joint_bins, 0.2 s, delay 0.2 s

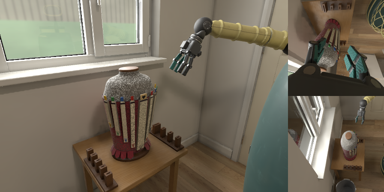R joints 117 60 83 118 -63 -68 -15, 642 -153 447, 15 50 -85, -95 30 1, 67. Torso joints 430. Base. Camera 57 496 627, 75 -56 -35, -60 -80 0

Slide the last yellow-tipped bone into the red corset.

128 128 128 128 128 128 128 153 128 128 128 128
